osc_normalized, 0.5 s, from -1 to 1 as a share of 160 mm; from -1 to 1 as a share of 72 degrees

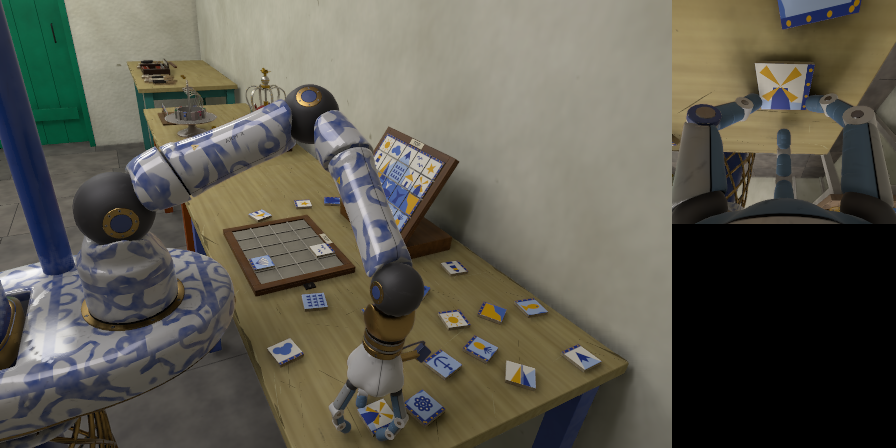R 360 -272 18, -14 0 -99, -45 -89 7, 52, tips 0 -37 146, 30 19 146, -26 15 145. Base. Camera 91 -673 626, 40 79 -47, 90 -43 4

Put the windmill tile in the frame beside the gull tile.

[0.012, 0.110, 0.110, 0.001, 0.003, -0.003, 0.56, 0.000, 0.026, -0.004, -0.013, -0.019, -0.005, 0.020, -0.009, -0.002, 0.000, 0.000, 0.000]
